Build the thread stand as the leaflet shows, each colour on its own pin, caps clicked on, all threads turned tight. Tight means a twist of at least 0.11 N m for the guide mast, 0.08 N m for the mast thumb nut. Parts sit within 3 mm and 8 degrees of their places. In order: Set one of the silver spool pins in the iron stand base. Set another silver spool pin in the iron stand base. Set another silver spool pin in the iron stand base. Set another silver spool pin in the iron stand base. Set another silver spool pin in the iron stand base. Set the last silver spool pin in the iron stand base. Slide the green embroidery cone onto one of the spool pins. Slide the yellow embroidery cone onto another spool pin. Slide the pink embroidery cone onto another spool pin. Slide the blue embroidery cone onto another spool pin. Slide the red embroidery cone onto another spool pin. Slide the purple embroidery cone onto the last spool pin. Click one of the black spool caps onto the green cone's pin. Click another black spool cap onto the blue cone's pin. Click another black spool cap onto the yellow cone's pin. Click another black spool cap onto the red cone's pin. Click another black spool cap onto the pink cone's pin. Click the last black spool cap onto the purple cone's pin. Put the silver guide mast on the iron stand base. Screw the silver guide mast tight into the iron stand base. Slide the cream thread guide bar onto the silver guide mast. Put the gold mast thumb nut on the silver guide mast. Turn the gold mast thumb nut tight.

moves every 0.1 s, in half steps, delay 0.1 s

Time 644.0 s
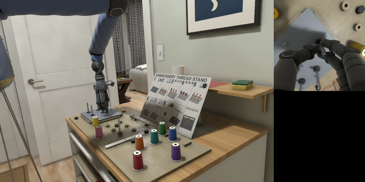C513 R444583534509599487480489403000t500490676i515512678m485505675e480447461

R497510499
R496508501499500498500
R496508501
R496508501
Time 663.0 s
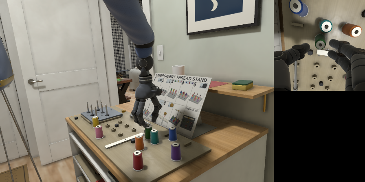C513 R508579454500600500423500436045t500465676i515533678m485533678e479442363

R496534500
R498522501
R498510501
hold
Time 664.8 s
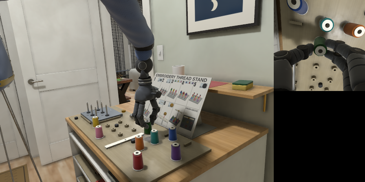C513 R507579455500600500425500434024t500476676i515522678m485523678e479443363

R445428569498488501500e513464544
R435442581498486501500t500513495m500489496e518468555
R431454587499486503500i500489497m500489497e519476570
R429464588499484503500e519484574
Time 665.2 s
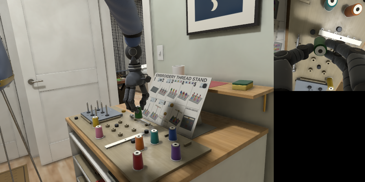C513 R496565470501600500431500427024t500476676i515522678m485523677e481435371

R428470589500484500500e517490577
R428472591500484500500e516490580
R426476591501484502500t500512496e515494587
R426482591501484502500m500490497e511496594
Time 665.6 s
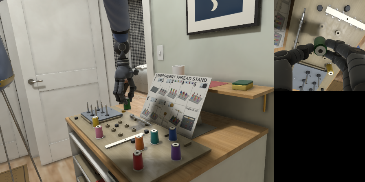C513 R481559488501600500440500420024t500476676i515522678m485523678e485432387

R426484591500482500500i500490497
R425488592500482500500t500511496
R425486594501482502500
R426490591501484502500e498498600
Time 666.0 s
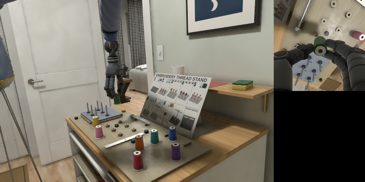C513 R466557507500600500451500413024t500476676i515522678m485523678e487430408

R426490591500484500500
R426492591500484500500
R425494594502482499500
R426496591502484499500e481502604
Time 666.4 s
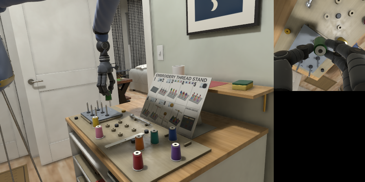C513 R451555527500600499461499408024t500476676i515522678m485523678e486430431

R426496591500484500500
R426496591501486502500e471498606
R425496594503486501500e459472613
R428498591502486499500e456470607
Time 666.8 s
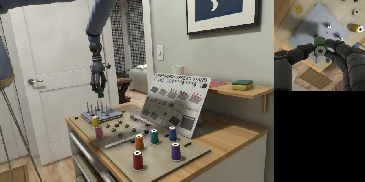C513 R436555546499600499472499404024t500476676i515522678m485523678e481429454

R428504589502486499500e455496604
R441516573500490500500
R461528548502494499500
R481528523
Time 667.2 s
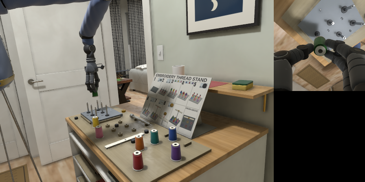C513 R423557563500600499480499402024t500476676i515522678m485523678e471426476

R491516506
hold
hold
hold
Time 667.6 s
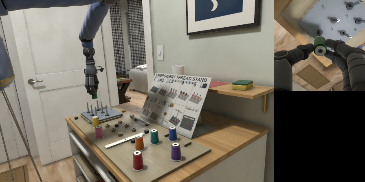C513 R421561564500600500481500402024t500476676i515522678m485523678e470430479

R501498502
R504500500
R508502499
R510502498
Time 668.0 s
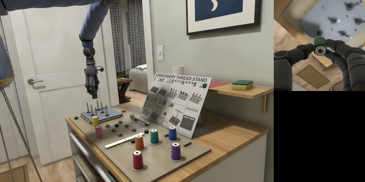C513 R422561564500600500481500402024t500476676i515522678m485523678e470430479

R508502499
R508502499
R506504500
R502506499
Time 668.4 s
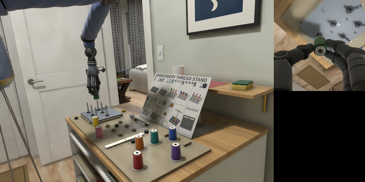C513 R425562564500600500481500402024t500476676i515522678m485523678e471430477

R498508501
R496510501
R496510501
R496510500
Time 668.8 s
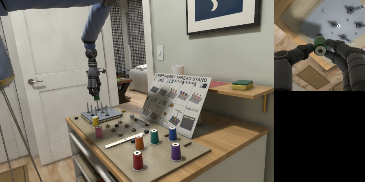C513 R425564564500600500481500402024t500476676i515522678m485523678e471432477

R497510499
R497510499
R498510501
R496508501
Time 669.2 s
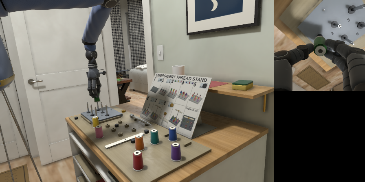C513 R425567563500600500481500402024t500476676i515522678m485523678e471434478

R496504501
hold
hold
R498512501
R498526501
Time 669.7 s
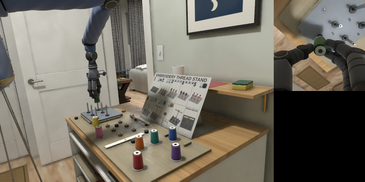C513 R425568564500600500481500402024t500476676i515522678m485523678e471435478

R498536501
R498538501
R497538499500500500500
R496534500
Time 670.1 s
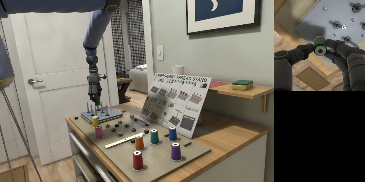C513 R425575564500600500481500402024t500476676i515522678m485523678e471440479

R496526501
R498518501
hold
hold
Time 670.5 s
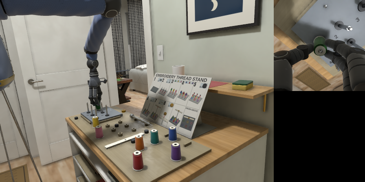C513 R425581564500600500481500402024t500476676i515522678m485523678e471444480

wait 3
Rt500506498i500495498m500495498
Rt500499500i500499500m500499500
Rt500499500i500502500m500502500
Rt500498500i500503500m500503500
Rt500497500i500504500m500504500
